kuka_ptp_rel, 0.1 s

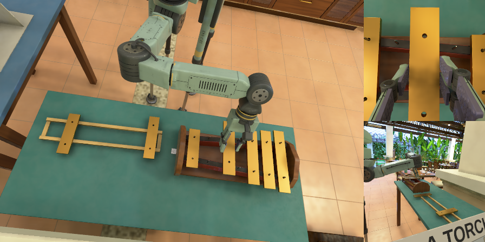R joints -1 106 -81 101 -96 93 84, 611 425 924, 38 12 -92, 31 -95 0, 44. Torso joints 584. Base. Camera 906 266 1592, -41 -5 -91, -39 91 13

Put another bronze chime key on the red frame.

PTP_REL {A1 -2.30, A2 -0.31, A3 -0.98, A4 -1.95, A5 -0.44, A6 -0.18, A7 0.95}
GRIP(33.8)
